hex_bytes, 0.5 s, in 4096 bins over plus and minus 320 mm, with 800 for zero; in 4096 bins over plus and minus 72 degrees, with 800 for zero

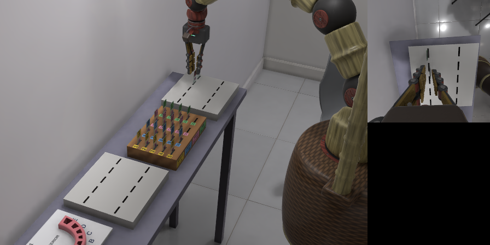R 71 988 1792, 1 100 0, 91 -1 -41, 16. Base. Camera 1083, 2 57 82, 100 -3 0

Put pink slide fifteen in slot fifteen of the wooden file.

7FF802800800800800FFF800800800
